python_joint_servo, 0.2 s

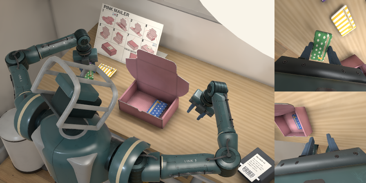R joints 87 60 -80 95 109 -84 35, 475 -248 910, -1 40 -92, 0 -92 -40, 40. L joints 91 57 -90 91 90 -91 71, 498 326 866, 1 0 -100, 60 -80 0, 47. Torso joints 291. Base. Camera -612 -713 2340, 56 38 -74, 52 -85 -5
right.servo_j([1.523, 1.042, -1.398, 1.660, 1.903, -1.470, 0.615])
right.gripper.move(0.040)
left.servo_j([1.585, 0.990, -1.565, 1.585, 1.573, -1.584, 1.239])
left.gripper.move(0.047)
torso.move(0.291)
base.move(0.000, 0.000, 0.000)

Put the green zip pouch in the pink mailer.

right.servo_j([1.522, 1.042, -1.398, 1.659, 1.903, -1.469, 0.614])
left.servo_j([1.589, 0.867, -1.548, 1.604, 1.584, -1.609, 0.979])
left.gripper.move(0.044)
